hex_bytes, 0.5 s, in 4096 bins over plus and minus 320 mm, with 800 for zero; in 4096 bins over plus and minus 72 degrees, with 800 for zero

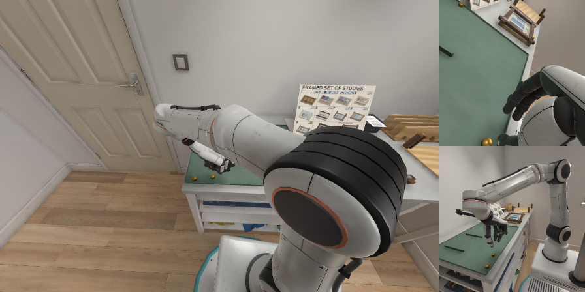R -11 513 385, 3 100 0, 100 -3 -7, 36, tips 21 38 176, 34 95 178, 9 95 178, -14 57 94, -30 55 84. Base. Camera 609, 0 71 71, 100 0 0

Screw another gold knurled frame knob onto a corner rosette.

7FF7BD8467FE7FD7D8BD7800800800800800800800800800800800800800800800800800800
